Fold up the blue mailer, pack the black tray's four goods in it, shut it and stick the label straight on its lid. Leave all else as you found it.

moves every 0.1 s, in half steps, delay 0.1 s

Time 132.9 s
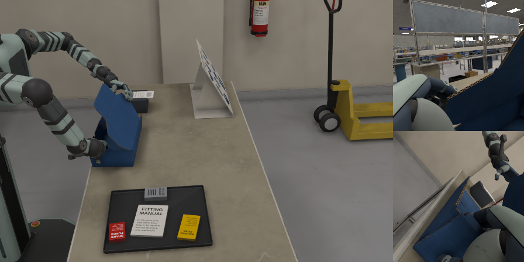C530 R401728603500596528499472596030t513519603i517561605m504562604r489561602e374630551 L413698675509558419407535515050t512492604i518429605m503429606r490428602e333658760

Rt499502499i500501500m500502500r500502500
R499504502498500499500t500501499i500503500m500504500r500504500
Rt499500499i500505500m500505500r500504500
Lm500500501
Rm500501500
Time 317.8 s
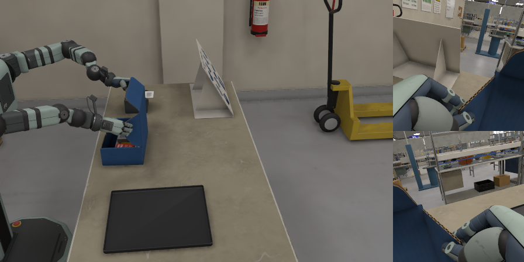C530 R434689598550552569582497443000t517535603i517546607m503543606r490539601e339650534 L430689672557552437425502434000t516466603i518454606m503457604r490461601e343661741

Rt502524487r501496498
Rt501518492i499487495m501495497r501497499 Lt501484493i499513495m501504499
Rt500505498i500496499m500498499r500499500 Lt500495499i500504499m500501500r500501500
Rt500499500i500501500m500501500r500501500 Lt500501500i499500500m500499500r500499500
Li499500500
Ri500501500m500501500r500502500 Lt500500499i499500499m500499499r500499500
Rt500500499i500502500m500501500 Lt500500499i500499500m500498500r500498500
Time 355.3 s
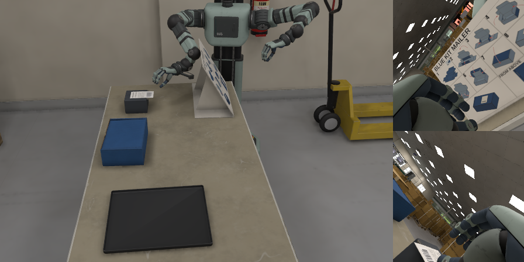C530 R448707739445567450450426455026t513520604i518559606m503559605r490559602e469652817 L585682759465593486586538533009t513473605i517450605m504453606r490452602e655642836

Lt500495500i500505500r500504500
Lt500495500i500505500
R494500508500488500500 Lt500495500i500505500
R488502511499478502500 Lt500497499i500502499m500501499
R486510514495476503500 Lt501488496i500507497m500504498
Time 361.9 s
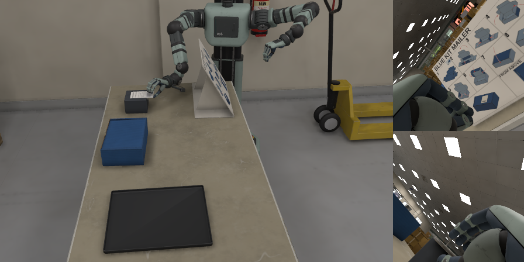C530 R440717733449550430470413460023t513521605i518556606m503557606r490556602e468660816 L585683759465593487586538534000t511466604i518459605m503459605r490458602e655642836

Rt500506500i500494500m500494500r500495500
Rt500505500i500494500m500495500r500495500
Rt500505500i500494500m500494500r500495500
Rt500506500i500493500m500494500r500495500
R500494503t500506500m500494500r500495500
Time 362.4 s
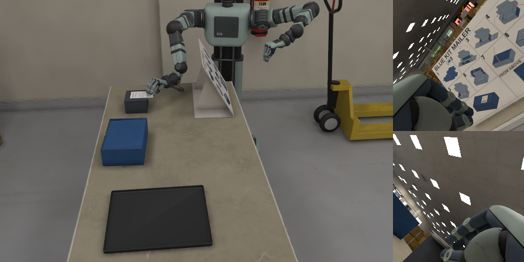C530 R439718733449550430470413460007t513529605i518547606m503549606r490549602e468660816 L585683759465593487586538534000t511466604i518459605m503459605r490458602e655642836

R502486504t500502499i500497499m500499499r500494500 Li500499500
R503476503t501507497i499494497m500499498r500493500
R506468502t502511495i499491496m500498498
R507460504t502514494i499491496
R502452507t502512495m500498499r501497498
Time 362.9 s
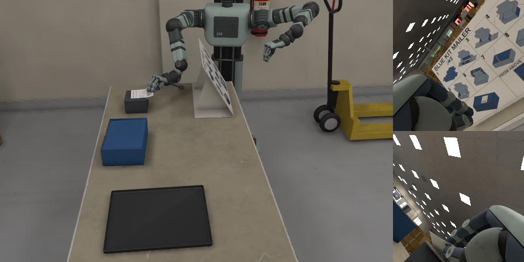C530 R439713733449550430470413460000t513533604i517543605m503544604r489541603e467656817 L585683759465593487586538534000t511466604i518459605m503459605r490458602e655642836

R498448509r501496498
R497442510t501511496
R494438516i500491497r500498499
R492438525500498500500
R488442534499496502500
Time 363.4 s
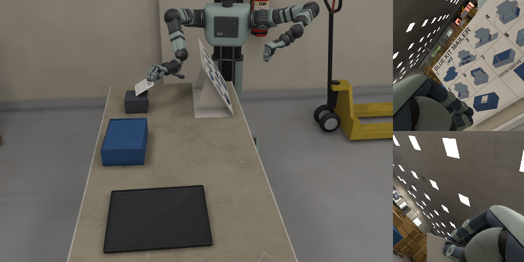C530 R440698735449550430470414460000t513534603i518543605m503543604r490539602e465643821 L585683759465593487586538534000t511466604i518459605m503459605r490458602e655642836

R484448544499492502500
R483454556500490500500
R482458560500490500500
R484464554500490500500
R490480531
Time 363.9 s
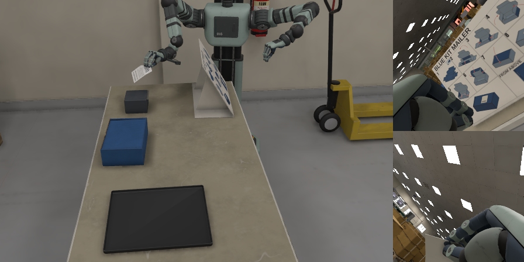C530 R436685747454550426474413458000t513534604i519542605m503543604r489539602e462626831 L585682759465593487586538534000t511466604i518459605m503459605r490458602e655642836

R495494509
R497500500
hold
B499499501
B495494504
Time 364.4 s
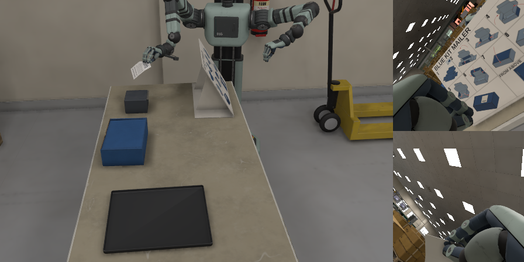C530 R435683750456550425475413457000t513534604i519542605m503543604r489539602e464621833 L585683759465593487586538534000t511466604i518459605m503459605r490458602e655642836

B488485508
B480475514
B474467519
B469461522
B464455525
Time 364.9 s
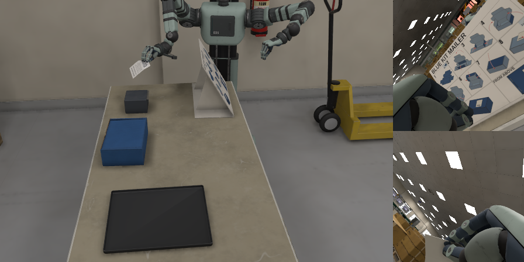C530 R433682755459550423477413456000t513534604i519542605m503543604r489539602e457621839 L582683769465593485585538537000t511466604i518459605m503459605r490458602e648642850

B461451528
Rt500511496m500498499r501497499 B461450529
B461451528
B462452527
B465456526
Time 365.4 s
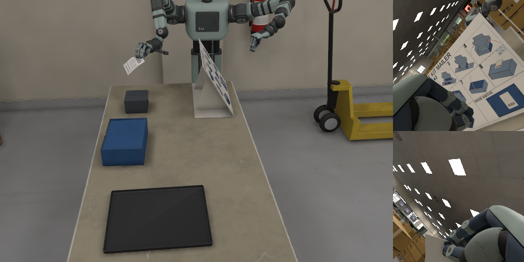C530 R424682768468550419481413454000t513533604i519542605m503542603r490539602e440621854 L570682798467593481581538546000t511466604i518459605m503459605r490458602e628642884

B470461523
B475468518
B481477513
B488486508
B496494504
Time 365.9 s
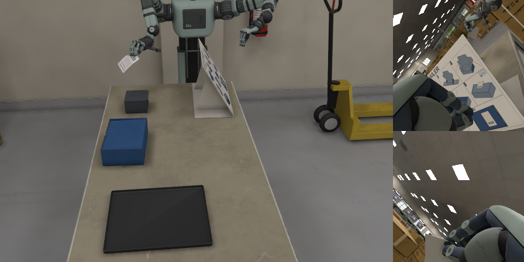C530 R415683776474550417485413453000t513533604i519542605m503542603r490538602e426621863 L559682818469593479577537552000t511466604i518459605m503459605r490458602e611642908

B499495504
Lt501496499 B497489509
B493480517
B491472523
B489464529
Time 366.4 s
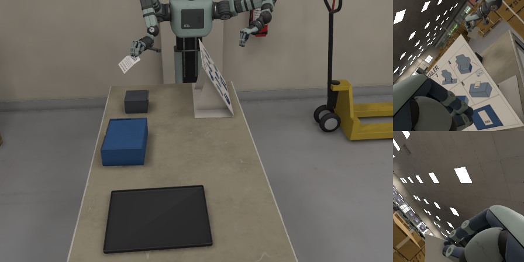C530 R417683775477550417487413452000t513533604i519542605m503542603r490538602e422621863 L560683821469593478575538555000t512465604i518459605m503459605r490458602e606642914

B487457534
B485451539
B484447543
B483442547
B482438550
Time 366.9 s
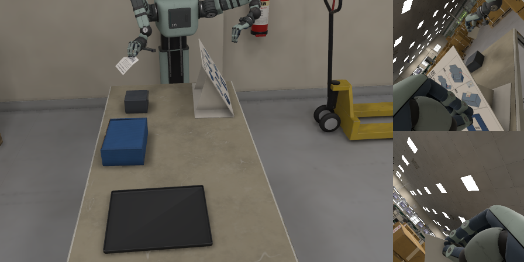C530 R415682771488550414493413451000t513533604i519542605m503542603r490538602e409621858 L549683836473593474567538564000t512465604i518458605m503459605r490458602e584642934

B482436552
B481434553
B481433553
B481434553
R499500502 B482435553
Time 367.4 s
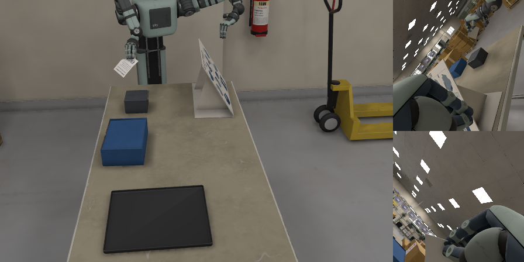C530 R413682764506550413503413450000t513533604i519542605m503542603r490538602e391621848 L533682855478593469553538576000t512465604i518458605m503459605r490458602e547642958

B482437551
B483441547
B484446543
B486451540
B487457536
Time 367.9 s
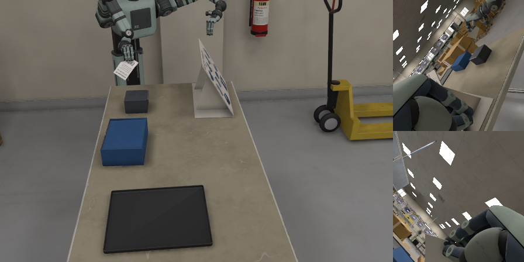C530 R414682758522550416512413452000t513533604i519542605m503542603r490538602e376621836 L514682869485593466538538585000t512465604i518458605m503459605r490458602e509642973

Rt499510497i498491496m501498499 B489464530
B491471524
B493478517
Li500501499 B495486511
Rt500511495i499492496
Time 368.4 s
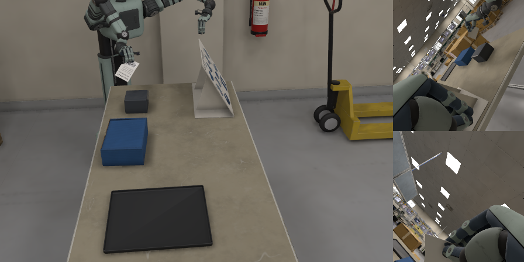C530 R415683754531550419518413453000t513533604i518542605m504542603r490538602e369621828 L503682875489593464528538588000t512465604i518458605m503459605r490458602e487642978

B499496503
B497491506
Li500499500 B495484512
B493478517
B491470521
